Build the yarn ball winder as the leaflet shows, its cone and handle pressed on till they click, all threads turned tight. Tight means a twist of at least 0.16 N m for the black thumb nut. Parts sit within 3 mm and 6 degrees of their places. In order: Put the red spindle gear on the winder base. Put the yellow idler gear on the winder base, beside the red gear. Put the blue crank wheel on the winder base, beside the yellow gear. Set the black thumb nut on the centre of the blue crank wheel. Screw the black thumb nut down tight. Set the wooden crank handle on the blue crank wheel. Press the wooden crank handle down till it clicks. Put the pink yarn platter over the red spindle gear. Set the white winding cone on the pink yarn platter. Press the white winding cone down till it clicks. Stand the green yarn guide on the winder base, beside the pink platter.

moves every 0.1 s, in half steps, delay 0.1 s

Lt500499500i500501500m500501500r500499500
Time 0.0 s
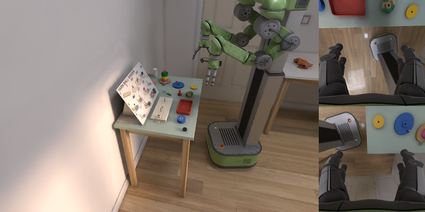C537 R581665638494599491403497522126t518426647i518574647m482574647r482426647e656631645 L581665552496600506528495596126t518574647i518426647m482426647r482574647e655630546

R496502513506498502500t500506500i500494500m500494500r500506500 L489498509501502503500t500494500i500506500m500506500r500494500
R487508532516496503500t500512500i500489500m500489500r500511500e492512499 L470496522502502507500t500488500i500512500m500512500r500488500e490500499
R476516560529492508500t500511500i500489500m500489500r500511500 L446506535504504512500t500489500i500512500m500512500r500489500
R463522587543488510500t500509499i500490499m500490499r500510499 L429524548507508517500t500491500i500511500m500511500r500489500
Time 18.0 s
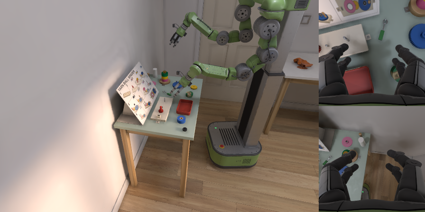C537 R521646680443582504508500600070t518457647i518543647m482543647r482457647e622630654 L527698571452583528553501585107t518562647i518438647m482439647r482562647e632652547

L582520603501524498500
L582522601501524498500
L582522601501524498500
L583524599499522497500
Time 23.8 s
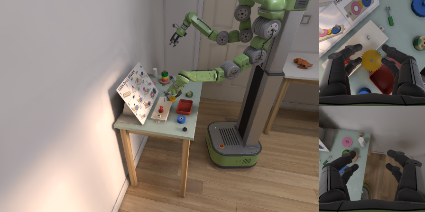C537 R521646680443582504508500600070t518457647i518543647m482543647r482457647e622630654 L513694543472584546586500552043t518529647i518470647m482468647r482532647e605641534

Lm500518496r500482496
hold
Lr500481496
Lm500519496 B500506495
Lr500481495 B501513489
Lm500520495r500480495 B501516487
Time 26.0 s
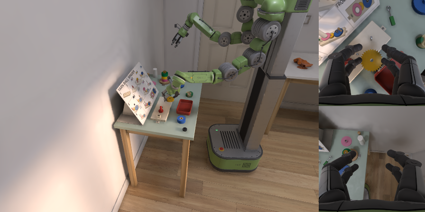C537 R525646678443582508514500599070t518457647i518543647m482543647r482457647e624630646 L509694542476585547589500546043t518529647i518470647m482468647r482532647e600641528

Lr500474492 B501509493
Lm500526492 B501509493
B501509492
Lr500473492 B501510492
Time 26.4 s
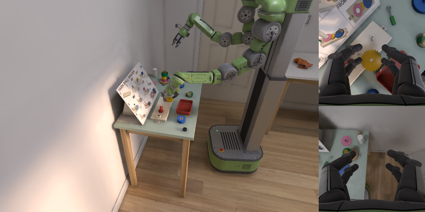C537 R527646677443582509516500599070t518457647i518543647m482543647r482457647e625630643 L507694542477585548590500545043t518529647i518470647m482468647r482531647e598641525

Lm500527492 B501511492
B501511491
Lr500472491 B501510491
Lm500528491 B500511491
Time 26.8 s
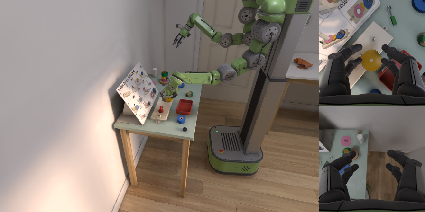C537 R529646676444582510518500598070t518457647i518543647m482543647r482457647e626630640 L506694542478585548591500542043t518529647i518470647m482468647r482531647e596641523

R502500501 B500511491
B501511491
Lm500529491r500471491 B501511491
B501511491
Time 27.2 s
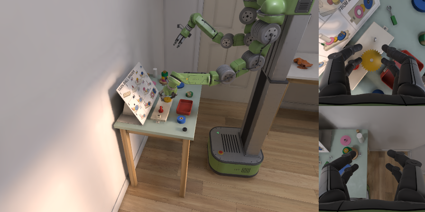C537 R531646675444582512521500598070t518457647i518543647m482543647r482457647e627630636 L504694541479585549592500540043t518529647i518470647m482468647r482531647e594641520

B501511491
Lr500470490 B501511491
Lm500530490 B501512491
B501511491
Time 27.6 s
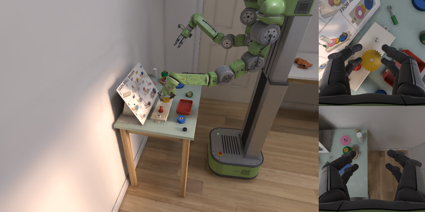C537 R532646674444582513524500597070t518457647i518543647m482543647r482457647e628630633 L502694541480585549593500537043t518529647i518470647m482468647r482531647e592641517

B501511491
Lm500531490r500469490 B501511491
B501511491
B501510492
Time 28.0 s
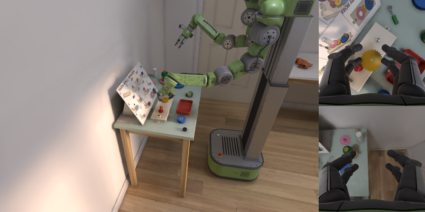C537 R534646673445582515526500597070t518457647i518543647m482543647r482457647e628630629 L501694541482585550594500535043t518529647i518470647m482469647r482531647e589641515

Lm500532489r500468489 B501509492
B501509492
B500509492
B500509493
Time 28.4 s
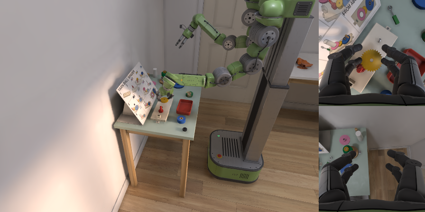C537 R535646672445582516528500596070t518457647i518543647m482543647r482457647e629630626 L499694541483585550594500533043t518529647i518470647m482469647r482531647e587641513

Lm500533489r500467489 B501509493
B501508494
Lm500533488r500467488 B500507494
B500507495
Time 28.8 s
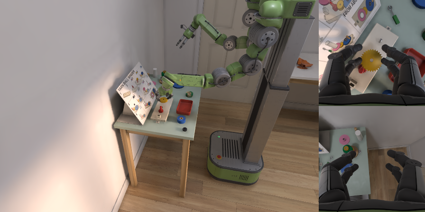C537 R537646671445582518530500595070t518457647i518543647m482543647r482457647e629630623 L497694540484585551595500531043t518529647i518470647m482469647r482531647e585641511

Lm500534488r500466488 B501507495
B501506495
B500505495
B500504496
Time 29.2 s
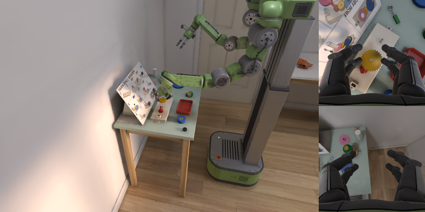C537 R538646670446582518532500595070t518457647i518543647m482543647r482457647e629630621 L497694540485585551596500529043t518529647i518470647m482469647r482531647e583641509

Lm500535487r500465487 B500504497
B500503498
B500503498
Lm500536487 B501502498
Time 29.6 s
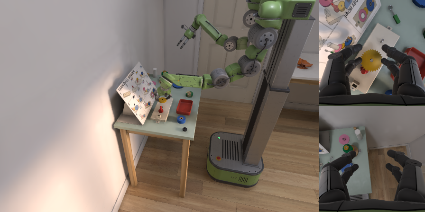C537 R539646670446582519533500594070t518457647i518543647m482543647r482457647e630630619 L496694540485585551596500528043t518529647i518470647m482469647r482531647e583641508

Lr500464487
B500501499
Lm500536486
Lr500464486
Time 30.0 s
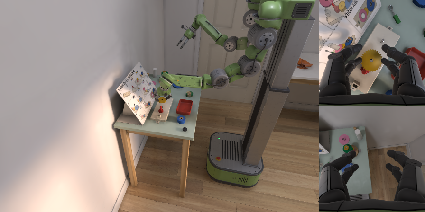C537 R539646670446582519533500594070t518457647i518543647m482543647r482457647e629630619 L495694540486585551596499528043t518529647i518470647m482469647r482531647e582641508

Lm500537486r500463486
hold
hold
L501518498
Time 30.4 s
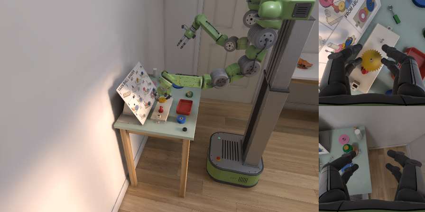C537 R539646670446582519533500594070t518457647i518543647m482543647r482457647e630630619 L496694540486585551596500528043t518529647i518470647m482469647r482531647e582641508

L501538498m500538485
L503552499r500462485
L503552499
L503542499
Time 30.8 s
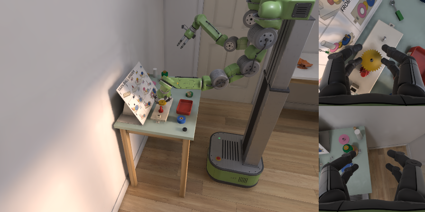C537 R539646670446582519533500594070t518457647i518543647m482543647r482457647e630630619 L495701540486585551596499528043t518529647i518470647m482469647r482531647e582642508

L501526498
L503520499499500502500
L503518499
L503510499
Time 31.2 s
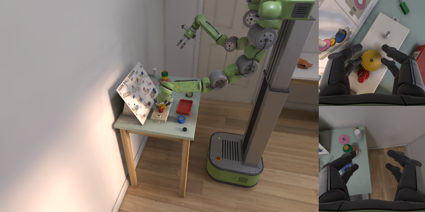C537 R539646670446582519533500594070t518457647i518543647m482543647r482457647e630630619 L495708540486585551596500528043t518529647i518470647m482469647r482531647e581644508

hold
hold
L502500501t500506500i500494500m500533487r500467487
L502498501t500511500i500489500m500527490r500473490
Lt500516500i500484500m500520493r500480493
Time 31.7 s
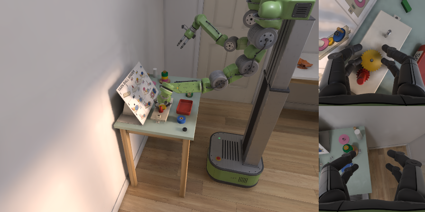C537 R539646670446582519533500594070t518457647i518543647m482543647r482457647e630630619 L495710540485585551596500528045t518531647i518469647m482469647r482531646e581644508

Lt500517500i500482500m500512497r500488497
Lt500518500i500481500m500503500r500498500
L502492501t500517500i500482500m500492503r500508503
L504474506502498501500t500516500i500482500m500480505r500520505
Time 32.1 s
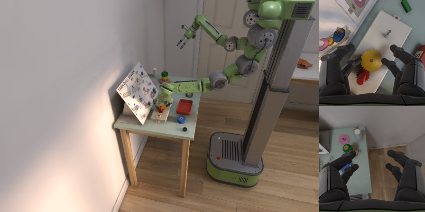C537 R539646670446582519533500594070t518457647i518543647m482543647r482457647e630630619 L495710540485585551596500528087t518552647i518449647m482468646r482532646e581644508

L509456518502494501500t500514500i500483499m500469503r500532503
L524456550502488501500t500509500m500469498r500531498
L536464581502482501500t500507500m500478496r500522496
L543474600502476501500t500504499m500488496
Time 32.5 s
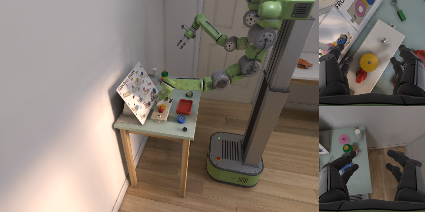C537 R539646670446582519533500594070t518457647i518543647m482543647r482457647e630630619 L497703545482584551595500532126t518571647i518428646m482438650r482562650e586644509

L543482605502474501500r500505498
L543488605504472501500r500502499
L543492605504472501500
L543494605504470501500t500499501
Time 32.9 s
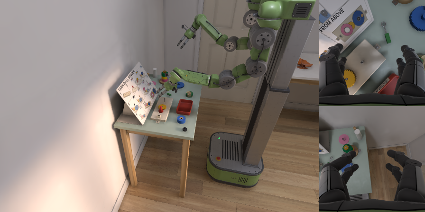C537 R539646670446582519533500594070t518457647i518543647m482543647r482457647e630630619 L506699567473584548587500549126t518575646i518426646m482426647r482573647e598648516

L545498605503470503500t500499501
L545500605505470504500
L546504604505470504500
L544510603503470503500
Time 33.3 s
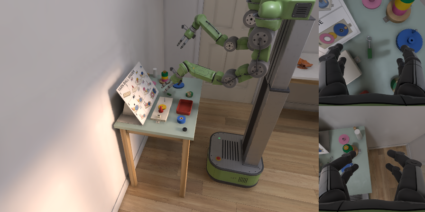C537 R539646670446582519533500594070t518457647i518543647m482543647r482457647e629630619 L515698589461582542574501567126t518574647i518426646m482426646r482574647e605649522

Re497498501 L543514605504472501500e500502551
L542518602504474501500
L540526595501476503500
L533528578501480503500
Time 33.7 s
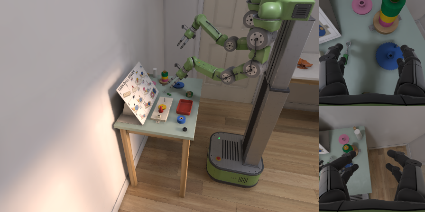C537 R539646670446582519533500594070t518457647i518543647m482543647r482457647e630630619 L523701609453581535560500580126t518574647i518426646m482426646r482574647e605649532

L525528557502486501500
L515516530
L506504508502498501500
hold
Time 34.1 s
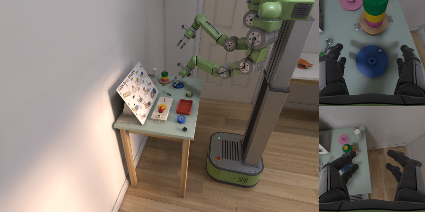C537 R539646670446582519533500594070t518457647i518543647m482543647r482457647e630630619 L529707624448580529549501587126t518574647i518426646m482426646r482574647e604646542

hold
hold
hold
hold
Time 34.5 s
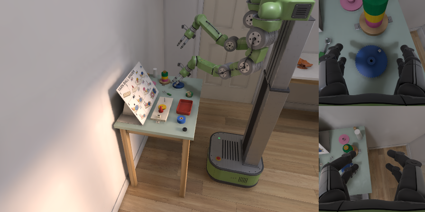C537 R539646670446582519533500594070t518457647i518543647m482543647r482457647e630630619 L529707624447580529549500587126t518574647i518426646m482426646r482574647e604646542

L501498496
hold
hold
hold
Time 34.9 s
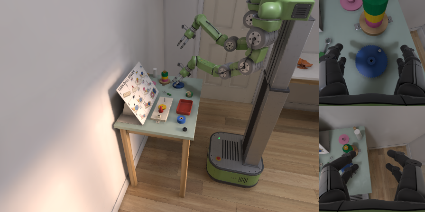C537 R539646670446582519533500594070t518457647i518543647m482543647r482457647e630630619 L529707624447580529549500587126t518574647i518426646m482426646r482574647e605646542

hold
L501516496t500495500i500507501m500506500r500495500
L501534496t500489500i500512501m500512500r500489500
L501536496t500489500i500512500m500512500r500489500
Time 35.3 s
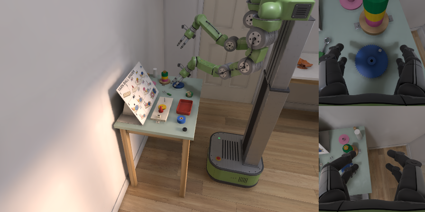C537 R539646670446582519533500594070t518457647i518543647m482543647r482457647e630630619 L529710624447580529549500587124t518570647i518430647m482430647r482570647e604647542

L501526498t500491499i500511499m500511499r500490499
L503514497t500494500i500510500m500511500r500490500
Lt500495500i500505500m500505500r500491500
L503498499t500494500i500505500m500505500r500495500
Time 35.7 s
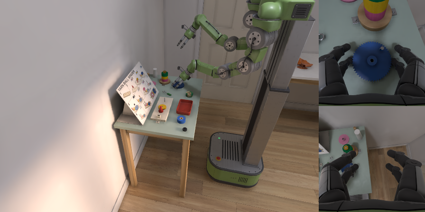C537 R539646670446582519533500594070t518457647i518543647m482543647r482457647e630630619 L529714624447580529549500587098t518558647i518445647m482445646r482556647e604647543

Lt500497500i500501500m500502500r500499500
Lt500500501i500509501m500511501r500491501
Lt500492501i500522500m500524500r500478500
Lt500482500i500534496m500537496r500464497
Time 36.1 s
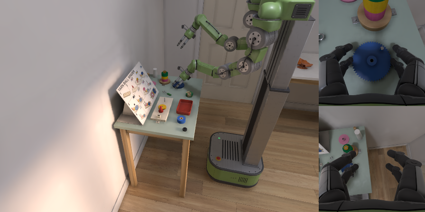C537 R539646670446582519533500594070t518457647i518543647m482543647r482457647e630630619 L529715624447580529549500587088t518555648i518451647m482446647r482554647e604647543

Lt500481499i500529495m500538495r500462496
Lt500509499i500482500m500501500r500497500
L501494498t500512499
L503478499500504500500t500511499r500496500
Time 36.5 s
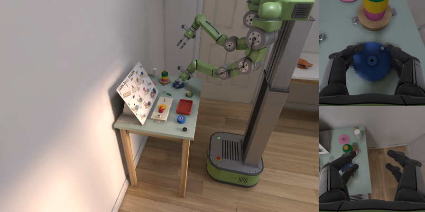C537 R539646670446582519533500594070t518457647i518543647m482543647r482457647e630630619 L529715624447580529549500587064t518546648i518466647m482447647r482555647e604647543

L508460501500512500500m500503500
L523450506500528500500m500504500r500495500
L536452512500544500500m500505500r500494500
L544458514500554500500m500506500
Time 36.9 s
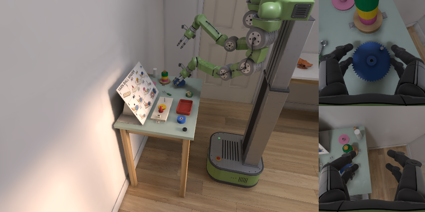C537 R539646670446582519533500594070t518457647i518543647m482543647r482457647e630630619 L532707625452580536561501579086t518551647i518449647m482445646r482554647e605647540

L545464517503558499500r500494500
L545470517501558498500m500507501r500493500
L544472519500558500500m500508501
L546472519500558500500
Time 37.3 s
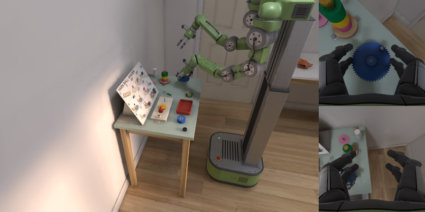C537 R539646670446582519533500594070t518457647i518543647m482543647r482457647e630630619 L542700629471580552588500548087t518551647i518449647m482445646r482553646e607648535

L549474518501558498500m500509500r500492500
L551478519501556498500m500509500
L550482521500552500500m500510500
L544488519500542500500r500491501
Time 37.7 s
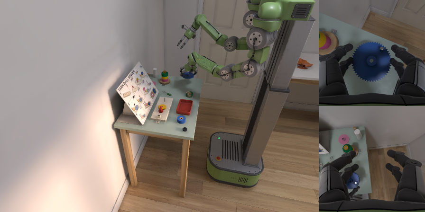C537 R539646670446582519533500594070t518457647i518543647m482543647r482457647e630630619 L553695634494580560600500509087t518551647i518449647m482446646r482554646e605646535

L537496514501532498500m500510501r500490501
L521500507m500511501
L508498501r500489501
L503500497500502500500
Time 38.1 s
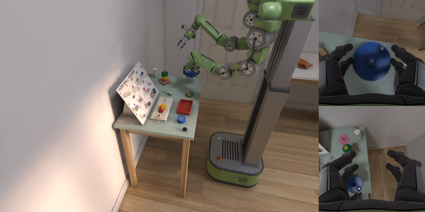C537 R539646670446582519533500594070t518457647i518543647m482543647r482457647e630630619 L559695637506580560600500491087t518551647i518449647m482446646r482554646e603645538

Lm500512500r500488500
hold
Lr500487500
Lm500513501 B501500501
Lr500487501 B502501504
